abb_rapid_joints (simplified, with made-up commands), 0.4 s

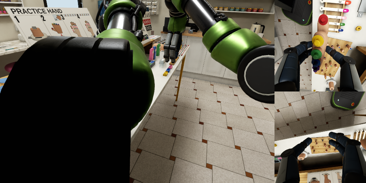R joints 13 7 117 -34 -99 -134, 482 -374 272, -1 0 -100, -31 95 0, 45, tips 0 -31 146, 12 31 147, -12 31 147. L joints -42 21 85 -34 -91 -120, 508 -89 197, -7 2 -100, 91 40 -6, 24, tips 0 20 145, 12 -22 146, -12 -21 146. Torso joints 814. Base. Camera 138 141 433, 64 -62 -46, -68 -73 4
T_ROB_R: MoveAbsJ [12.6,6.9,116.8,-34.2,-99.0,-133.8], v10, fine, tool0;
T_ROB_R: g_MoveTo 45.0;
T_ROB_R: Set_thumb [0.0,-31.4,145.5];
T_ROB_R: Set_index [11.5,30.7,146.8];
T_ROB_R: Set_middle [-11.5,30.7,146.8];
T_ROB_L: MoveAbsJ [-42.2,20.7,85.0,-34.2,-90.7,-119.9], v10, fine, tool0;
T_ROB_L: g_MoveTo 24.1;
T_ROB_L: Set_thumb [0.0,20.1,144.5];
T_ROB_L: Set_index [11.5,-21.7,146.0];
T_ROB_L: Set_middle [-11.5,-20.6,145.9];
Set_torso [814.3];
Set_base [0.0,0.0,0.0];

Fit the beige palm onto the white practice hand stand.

T_ROB_R: MoveAbsJ [12.6,6.9,116.9,-34.2,-99.1,-133.8], v10, fine, tool0;
T_ROB_R: g_MoveTo 44.9;
T_ROB_R: Set_thumb [0.0,-31.3,145.8];
T_ROB_R: Set_index [11.5,30.3,147.2];
T_ROB_R: Set_middle [-11.5,30.3,147.2];
T_ROB_L: MoveAbsJ [-41.5,24.6,80.0,-21.5,-81.7,-137.3], v150, fine, tool0;
T_ROB_L: g_MoveTo 9.1;
T_ROB_L: Set_thumb [0.0,-6.1,132.5];
T_ROB_L: Set_index [11.5,3.1,135.3];
T_ROB_L: Set_middle [-11.5,3.1,136.1];
Set_base [0.0,-0.2,0.0];
